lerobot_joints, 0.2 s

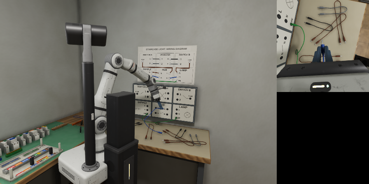R joints 100 13 107 -25 46 62, -96 -510 225, -35 -22 -91, -55 84 0, 11. Torso joints 480. Base. Camera -730 605 556, 61 -78 -16, -79 -62 2
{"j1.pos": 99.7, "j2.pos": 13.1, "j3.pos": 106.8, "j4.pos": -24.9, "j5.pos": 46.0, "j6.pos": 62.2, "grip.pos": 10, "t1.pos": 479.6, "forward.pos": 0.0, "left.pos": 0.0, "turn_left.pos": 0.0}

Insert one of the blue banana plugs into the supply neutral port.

{"j1.pos": 100.2, "j2.pos": 10.4, "j3.pos": 100.3, "j4.pos": -19.5, "j5.pos": 51.9, "j6.pos": 48.9, "grip.pos": 0, "t1.pos": 479.6, "forward.pos": -0.1, "left.pos": 0.0, "turn_left.pos": 0.0}
